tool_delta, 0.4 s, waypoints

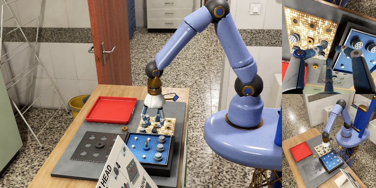R 29 740 1095, 0 100 0, -44 -1 -90, 39, tips 0 -28 147, 24 14 147, -24 14 147. Base. Camera 841, -2 48 88, 100 5 0

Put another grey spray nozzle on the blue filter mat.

R487485532500499500501t500500500i500500500m500500500 B500500500
